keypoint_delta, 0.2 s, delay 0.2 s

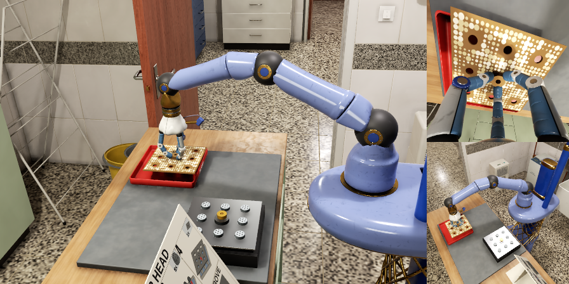R -163 757 1319, 0 100 -1, -44 -1 -90, 20, tips 0 -17 146, 16 10 146, -16 9 146. Base. Camera 841, -2 48 88, 100 5 0

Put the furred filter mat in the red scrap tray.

R484536512490500488503500515t500508496i490494495m510494495
